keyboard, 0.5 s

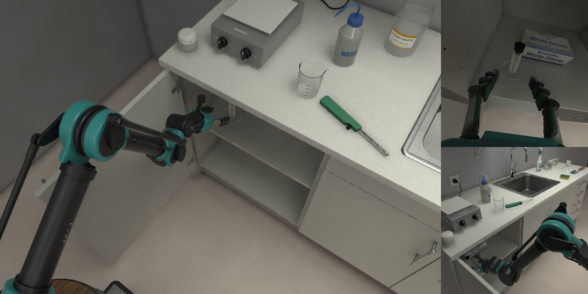R -48 1132 865, 46 62 64, 81 0 -59, 70. Camera 1245, -3 84 53, 100 4 0

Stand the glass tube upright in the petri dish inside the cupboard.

> a31 r52 s45 q1
